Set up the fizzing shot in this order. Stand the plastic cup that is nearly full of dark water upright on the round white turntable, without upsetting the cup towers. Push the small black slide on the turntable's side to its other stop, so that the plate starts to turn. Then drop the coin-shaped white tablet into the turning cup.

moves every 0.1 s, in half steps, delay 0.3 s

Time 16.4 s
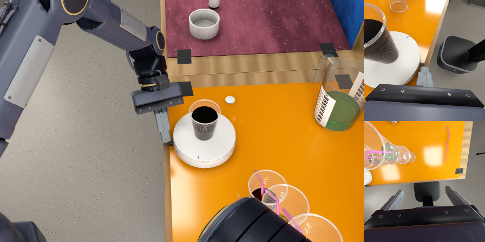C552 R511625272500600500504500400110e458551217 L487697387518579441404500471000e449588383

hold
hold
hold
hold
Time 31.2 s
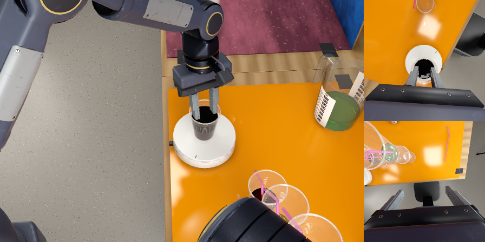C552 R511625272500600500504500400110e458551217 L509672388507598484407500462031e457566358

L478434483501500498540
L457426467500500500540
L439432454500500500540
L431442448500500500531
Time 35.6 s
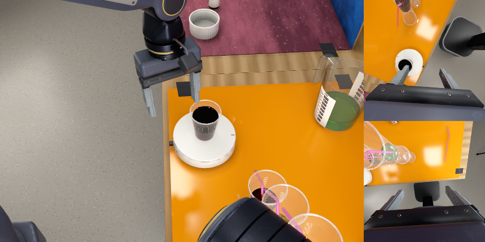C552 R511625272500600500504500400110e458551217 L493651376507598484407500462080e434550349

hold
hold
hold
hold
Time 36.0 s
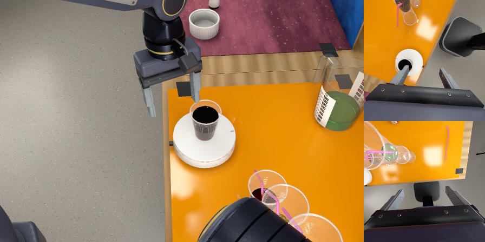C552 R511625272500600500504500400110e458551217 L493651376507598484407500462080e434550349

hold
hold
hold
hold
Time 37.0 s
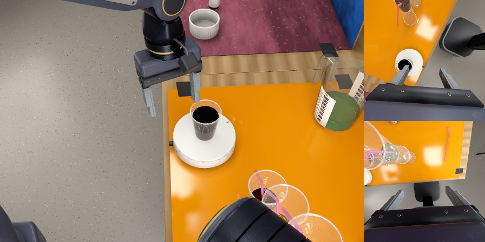C552 R511625272500600500504500400110e458551217 L493651376507598484407500462080e434550349

done
